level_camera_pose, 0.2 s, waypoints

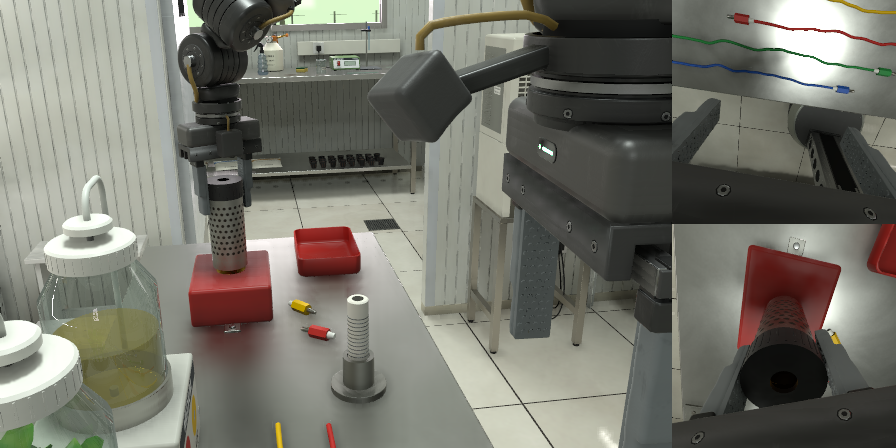R -172 274 903, 0 100 0, 84 0 54, 56. L 108 163 251, 0 100 0, -7 0 100, 110. Base. Camera 1323, -1 33 94, 100 2 0
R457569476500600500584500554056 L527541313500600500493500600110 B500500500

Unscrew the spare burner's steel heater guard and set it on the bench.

R457568476500600500584500554046
